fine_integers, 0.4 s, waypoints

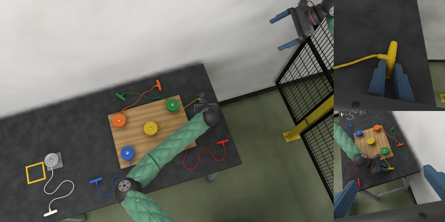R 893 -228 524, 14 74 -66, 99 -13 6, 110. L 892 37 31, 65 -14 -74, -21 -98 0, 13. Camera 337 347 1541, 35 -7 -93, -29 -96 -3
89301,-22843,52380,-18465,-16589,-8919,11000,89244,3684,3075,28505,-3069,10923,1302

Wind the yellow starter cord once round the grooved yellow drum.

89312,-22847,52354,-18469,-16601,-8894,11000,89116,4110,1729,28473,-3197,10897,0
